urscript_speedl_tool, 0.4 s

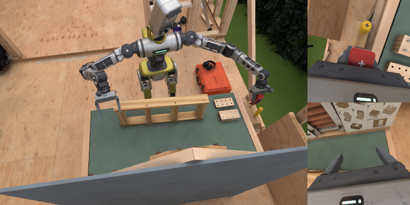R -286 976 532, 17 69 -70, -97 0 -24, 100. L 691 1228 751, 7 93 -37, -98 0 -20, 42. Base. Camera 1317, -3 85 52, 100 4 0

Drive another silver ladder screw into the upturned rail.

speedl(in_tool([0.000, 0.000, 0.000, 0.00, 0.00, 0.00]), a=5) # right
rq_move(24) # right
speedl(in_tool([0.042, 0.021, -0.146, 0.00, 0.00, 0.01]), a=5) # left
rq_move(208) # left
set_base([0.000, 0.000, 0.000])
